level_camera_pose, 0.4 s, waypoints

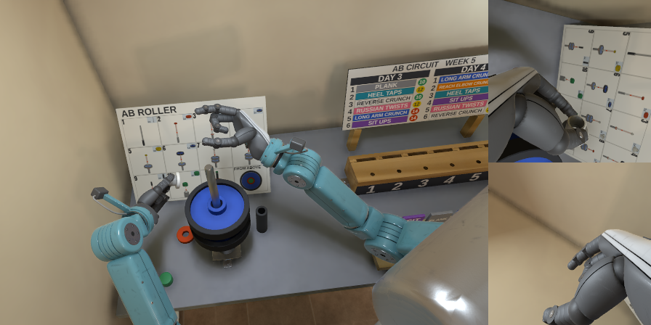R -105 477 483, -91 -32 -27, -24 -11 96, 43, tips 15 7 124, 15 86 125, 6 44 74. L -214 645 466, 47 3 88, 34 -93 -14, 10, tips 16 -29 124, 15 -62 125, 7 -45 63. Base. Camera 1683, -4 78 63, 100 5 0
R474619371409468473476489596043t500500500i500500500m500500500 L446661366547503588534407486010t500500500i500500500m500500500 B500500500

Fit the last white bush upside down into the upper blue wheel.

R473619370410464475477490597043 L452637366544472585492404473000t503474490i505526489
